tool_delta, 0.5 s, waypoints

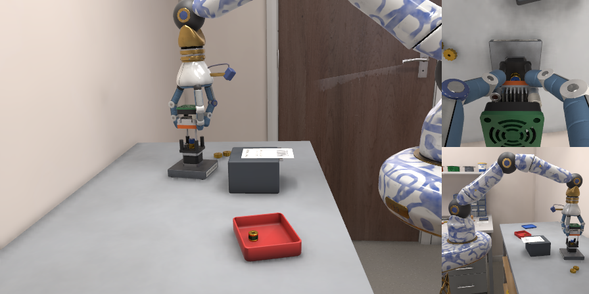R -63 188 941, 3 100 0, -75 2 -66, 48, tips 0 -21 148, 18 10 148, -47 27 148. Base. Camera 322, -1 26 97, 100 4 0

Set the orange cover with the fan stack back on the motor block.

R500500527500500500485t500502500i495501499m508496500 B500500500
